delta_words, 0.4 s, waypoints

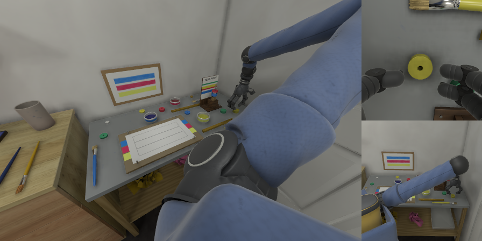R 408 463 767, -2 100 0, -87 -1 -49, 48, tips 0 -36 159, 15 34 161, -15 35 160. Base. Head -63 37. Camera 504, 0 61 79, 100 0 0

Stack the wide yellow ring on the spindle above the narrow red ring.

R right 8 down 12 near 1 ccw 1 close 1t500500499i500500500m500500500 B500500500 E501500
